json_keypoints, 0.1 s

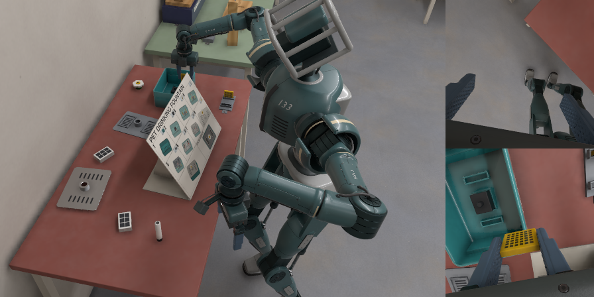R 255 -603 153, -1 1 -100, -86 51 1, 43. L 393 340 342, 0 0 -100, 0 -100 0, 110. Base. Camera 649 959 1268, -25 -67 -70, -95 32 3
{"right": {"points": [255.6, -604.2, 273.0, 281.6, -619.3, 152.6, 227.4, -586.8, 153.5]}, "left": {"points": [392.8, 340.7, 462.2, 393.0, 275.5, 342.3, 392.8, 405.5, 342.0]}, "base": [0.0, 0.0, 0.000]}

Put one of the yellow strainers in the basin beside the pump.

{"right": {"points": [298.4, -624.7, 265.7, 322.8, -638.7, 145.4, 272.7, -608.9, 145.9]}, "left": {"points": [392.7, 340.8, 461.2, 392.8, 275.6, 341.3, 392.6, 405.6, 341.1]}, "base": [-0.2, 0.0, 0.000]}
